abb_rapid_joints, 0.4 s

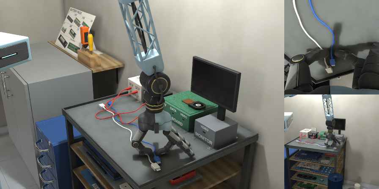R joints -37 62 3 103 -12 15 15, 548 396 5, 1 0 -100, 82 57 1, 16, tips 0 -21 157, 30 123 158, 0 19 160, -30 125 157. Torso joints 680. Base. Camera 1010 -476 676, -46 79 -41, 86 51 0
MoveAbsJ [-36.6,62.3,3.2,102.5,-12.3,14.8,15.3], vmax, fine, tool0;
g_MoveTo 16.2;
Set_thumb [0.0,-20.5,157.0];
Set_index [30.3,123.3,158.3];
Set_middle [0.0,19.0,160.4];
Set_ring [-30.3,124.6,156.9];
Set_torso [680.3];
Set_base [0.0,0.0,0.0];

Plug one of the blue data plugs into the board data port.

MoveAbsJ [-33.8,62.6,4.7,102.6,-17.8,14.3,7.7], vmax, fine, tool0;
g_MoveTo 16.8;
Set_thumb [0.0,-21.4,159.0];
Set_index [30.3,125.7,155.9];
Set_middle [0.0,18.9,160.5];
Set_ring [-30.3,124.3,156.4];
